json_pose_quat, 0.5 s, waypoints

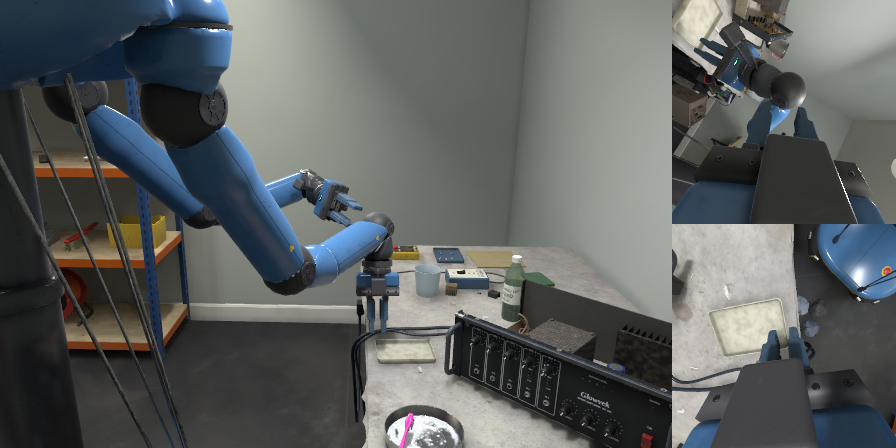R 553 -136 814, -17 -20 -97, -75 66 0, 16. L 606 2 1038, -17 -97 -17, 27 -21 94, 34. Base. Camera -277 -909 1393, 65 71 -28, 74 -67 0
{"right": {"position": [0.553, -0.136, 0.814], "rotation": [0.119, 0.409, -0.903, 0.055], "gripper": 0.016}, "left": {"position": [0.606, 0.002, 1.038], "rotation": [0.627, 0.763, 0.051, -0.151], "gripper": 0.034}, "base": [0.000, 0.000, 0.000]}

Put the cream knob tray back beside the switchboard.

{"right": {"position": [0.549, -0.137, 0.768], "rotation": [0.119, 0.413, -0.901, 0.055]}, "left": {"position": [0.606, 0.003, 1.038]}}
